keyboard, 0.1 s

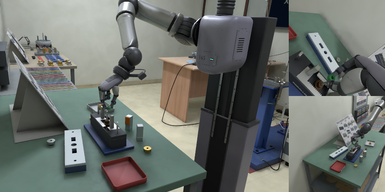R -114 304 797, 0 100 -1, -86 0 -50, 3, tips 13 29 104, 14 52 105, 6 37 55, -8 34 50. Base. Camera 436, 2 31 95, 100 -5 0

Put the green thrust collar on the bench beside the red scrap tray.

> d16 f1 s13 x3 middle 0 1 -2
